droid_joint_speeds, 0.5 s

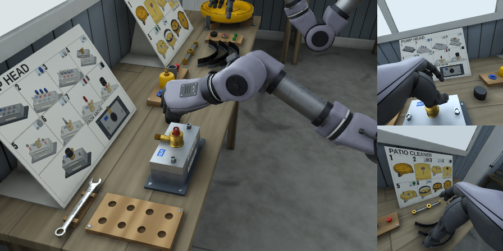R joints 25 -7 123 153 106 -139, 554 -177 1076, 28 18 -94, 62 -78 3, 96, tips 15 -12 123, 26 105 124, 5 106 125, -16 106 122, -40 102 103. L joints 5 37 114 38 -57 35, 557 364 1005, 31 -40 -86, -95 -23 -23, 18, tips 15 -24 124, 22 -70 126, 5 -43 74, -11 -40 66, -27 -37 59. Torso joints 569. Base. Camera 339 1052 1474, 21 -78 -59, -97 -26 0

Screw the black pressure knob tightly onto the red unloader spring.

[0.00, 0.00, 0.00, 0.00, 0.00, 0.00, 0.00, 0.000, 0.000, 0.000, 0.000, 0.000, 0.000, 0.000, 0.000, 0.000, 0.000, 0.000, 0.000, 0.000, 0.000, 0.000, 0.43, -0.14, -0.23, 0.42, -0.63, -1.18, 0.81, 0.000, 0.000, 0.000, 0.000, 0.000, 0.000, 0.000, 0.000, 0.000, 0.000, 0.000, 0.000, 0.000, 0.000, 0.000, 0.000, 0.000, 0.000, 0.000]
